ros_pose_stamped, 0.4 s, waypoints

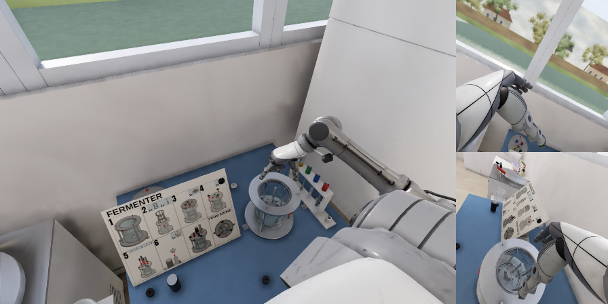R 393 -495 1022, -7 7 -100, 69 72 1, 73, tips 9 -10 133, 16 112 134, 6 47 81, -11 43 71. L 530 143 1512, 27 -85 -45, -96 -26 -7, 104, tips 9 10 133, 25 -112 135, 6 -113 135, -11 -113 131. Base. Head -38 44. Camera 119 -51 1624, 57 -44 -70, -61 -79 0
right_pose: {position: {x: 0.3933, y: -0.4954, z: 1.0217}, orientation: {x: -0.374, y: -0.926, z: -0.021, w: 0.044}}
right_gripper: {position: 0.0733}
right_thumb: {thumb_x: 0.0088, thumb_y: -0.0098, thumb_z: 0.1331}
right_index: {index_x: 0.0164, index_y: 0.1121, index_z: 0.1341}
right_middle: {middle_x: 0.0064, middle_y: 0.0473, middle_z: 0.0809}
right_ring: {ring_x: -0.0108, ring_y: 0.0434, ring_z: 0.0713}
left_pose: {position: {x: 0.5295, y: 0.1432, z: 1.5116}, orientation: {x: 0.665, y: -0.530, z: 0.435, w: 0.295}}
left_gripper: {position: 0.1037}
left_thumb: {thumb_x: 0.0088, thumb_y: 0.0099, thumb_z: 0.1331}
left_index: {index_x: 0.0249, index_y: -0.1125, index_z: 0.1348}
left_middle: {middle_x: 0.0065, middle_y: -0.1125, middle_z: 0.1353}
left_ring: {ring_x: -0.0114, ring_y: -0.1132, ring_z: 0.1313}
base: {forward: 0.0000, left: 0.0000, turn_left: 0.000}
head: {pan: -0.662, tilt: 0.767}

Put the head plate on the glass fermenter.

right_pose: {position: {x: 0.3922, y: -0.4942, z: 1.0226}, orientation: {x: -0.374, y: -0.926, z: -0.021, w: 0.044}}
right_gripper: {position: 0.0732}
right_thumb: {thumb_x: 0.0083, thumb_y: -0.0099, thumb_z: 0.1331}
right_index: {index_x: 0.0164, index_y: 0.1123, index_z: 0.1339}
right_middle: {middle_x: 0.0068, middle_y: 0.0475, middle_z: 0.0799}
right_ring: {ring_x: -0.0108, ring_y: 0.0433, ring_z: 0.0714}
left_pose: {position: {x: 0.5279, y: 0.1449, z: 1.5120}, orientation: {x: 0.665, y: -0.530, z: 0.436, w: 0.295}}
base: {forward: 0.0092, left: -0.0092, turn_left: 0.046}
